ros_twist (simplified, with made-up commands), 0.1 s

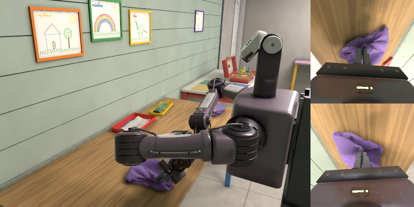R 432 -62 832, 62 16 -77, -78 -1 -63, 4. L 419 54 832, 63 -15 -77, 77 1 63, 5. Base. Camera -55 885 1486, 49 -81 -31, -85 -52 0

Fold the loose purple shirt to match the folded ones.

right_twist: {linear: {x: -0.046, y: -0.011, z: -0.061}, angular: {x: 0.01, y: -0.17, z: 0.00}}
right_gripper: {position: 0.000}
left_twist: {linear: {x: -0.043, y: -0.003, z: -0.049}, angular: {x: -0.04, y: -0.10, z: -0.01}}
left_gripper: {position: 0.000}
cmd_vel: {linear: {x: 0.000, y: 0.000}, angular: {z: 0.00}}
